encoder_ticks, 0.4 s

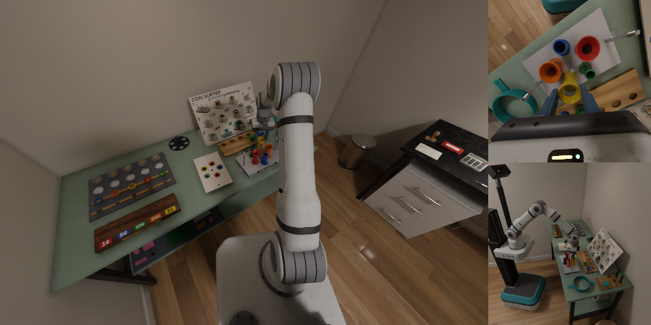R joints 5 41 89 0 50 -2, 655 -49 137, 0 -1 -100, 4 100 -1, 43. Torso joints 522. Base. Camera 0 139 748, 63 -9 -77, -14 -99 0
2101,2513,3063,2043,2618,2023,43,522,0,0,2048

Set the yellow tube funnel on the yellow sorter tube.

2100,2514,3064,2042,2616,2025,34,522,0,0,2048
